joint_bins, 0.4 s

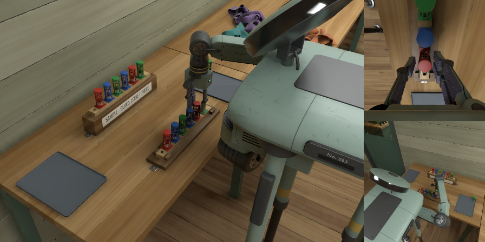R joints 106 107 -67 130 -62 96 -61, 491 -191 97, 0 0 -100, 100 0 0, 38. Torso joints 553. Base. Camera -26 730 882, 41 -65 -63, -84 -54 1

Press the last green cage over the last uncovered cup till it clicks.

127 133 137 120 137 135 126 89 128 128 128 128
